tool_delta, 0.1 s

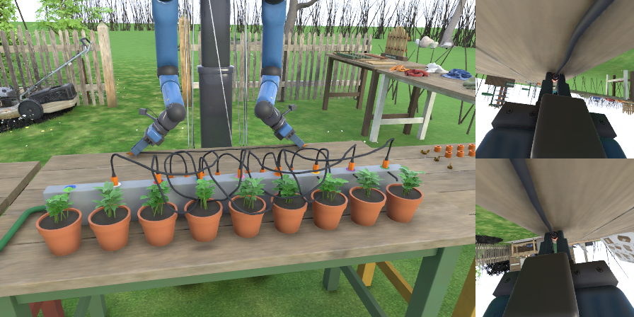R -393 500 1194, -74 66 -12, 17 0 -99, 12. L 273 500 1307, 73 67 12, -17 0 99, 12. Base. Camera 518, 1 40 91, 100 -2 0

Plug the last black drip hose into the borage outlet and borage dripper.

R501501501500500500488 L501499501500500500488 B500500500
